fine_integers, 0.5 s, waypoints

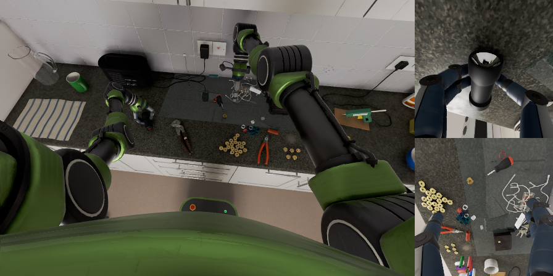R 681 -63 220, -1 0 -100, 100 0 -1, 126, tips 0 -75 146, 12 74 147, -12 74 147. L 565 411 22, -19 -12 -97, 50 -87 1, 28, tips 0 22 144, 12 -22 146, -12 -23 146. Camera 96 9 897, 41 4 -91, 11 -99 0
68098,-6304,22015,-22193,-22198,113,12610,0,-7483,14560,1152,7361,14675,-1151,7361,14675,56545,41054,2222,29556,7900,-3309,2755,0,2171,14398,1152,-2238,14584,-1151,-2350,14616

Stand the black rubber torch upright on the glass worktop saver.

68065,-6335,22035,-22198,-22198,80,12610,0,-7483,14560,1151,7360,14675,-1152,7360,14675,58235,38879,9374,30281,7003,3013,1296,0,565,13867,1152,-876,14140,-1151,-843,14126
